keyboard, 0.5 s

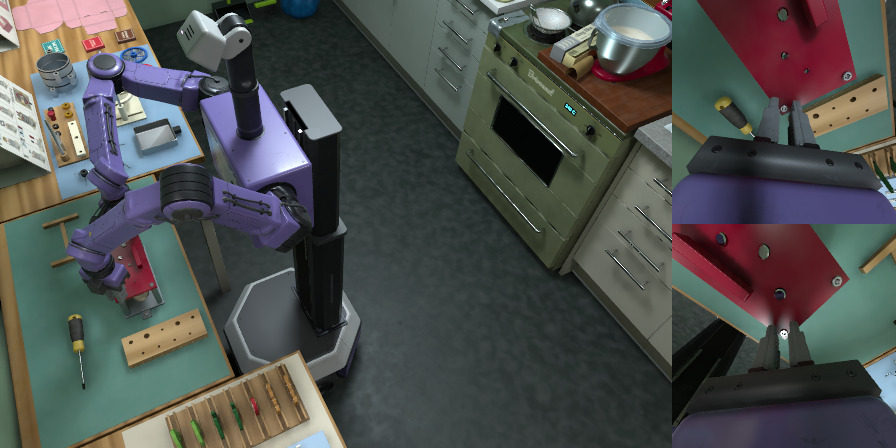R -542 1207 913, 0 100 0, -98 0 20, 17. L -533 1207 705, 0 100 0, 97 0 -26, 17. Base. Camera 1309, 1 79 61, 100 -1 0

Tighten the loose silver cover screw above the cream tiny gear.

R> x17 L> x17
